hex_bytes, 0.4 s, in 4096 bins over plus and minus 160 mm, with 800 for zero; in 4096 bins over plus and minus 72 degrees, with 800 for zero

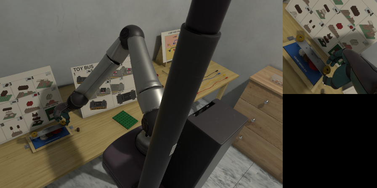R -299 785 704, 0 100 -2, -87 1 50, 37, tips 15 21 124, 24 73 125, 6 73 125, -10 40 66, -21 39 60. Base. Camera 1621, 9 61 79, 99 -14 0

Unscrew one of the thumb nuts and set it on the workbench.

81F7FC7FE7FA805D489DA800800800800800800800800800800800800800800800800800800
